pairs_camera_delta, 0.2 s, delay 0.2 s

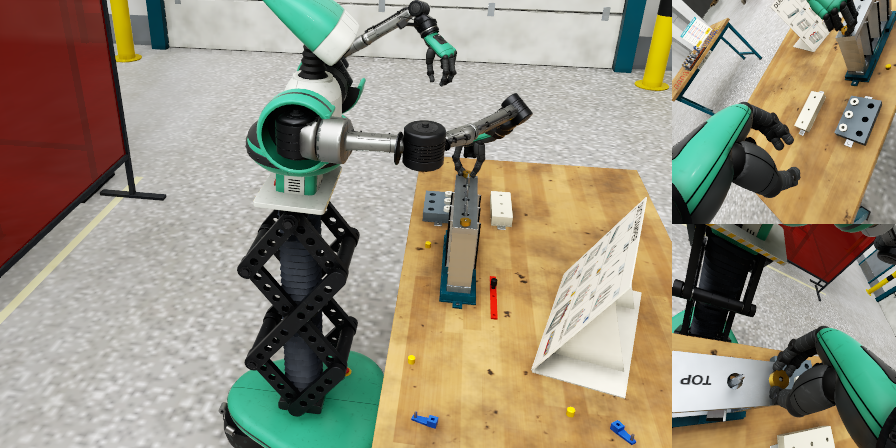R 355 -142 1879, -2 88 48, -80 -30 51, 17, tips 15 31 124, 24 63 126, 6 64 126, -10 40 62, -21 40 56. L 315 -445 2155, -1 88 48, -70 -35 63, 29, tips 15 -25 125, 24 -68 125, 7 -69 125, -10 -40 66, -22 -39 60. Base. Camera 1012, 0 -87 -49

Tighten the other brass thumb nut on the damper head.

R: position x=-1 y=+1 z=+2 rotation rx=-0.5 ry=+45.8 rz=+24.8 grip=-15 thumb thumb_x=+1 thumb_y=+13 thumb_z=-4 index index_x=-1 index_y=-6 index_z=-2 middle middle_x=+0 middle_y=-8 middle_z=-3 ring ring_x=+0 ring_y=+1 ring_z=-4 little little_x=+0 little_y=+0 little_z=-2 | L: position x=+0 y=+0 z=-1 rotation rx=+0.1 ry=+0.0 rz=+0.0 grip=+1 thumb thumb_x=-1 thumb_y=+1 thumb_z=+0 index index_x=+0 index_y=-1 index_z=+0 middle middle_x=+0 middle_y=+0 middle_z=+0 ring ring_x=+0 ring_y=+0 ring_z=+0 little little_x=+0 little_y=+0 little_z=-1 | base forward=+0 left=+0 turn_left=+0.0
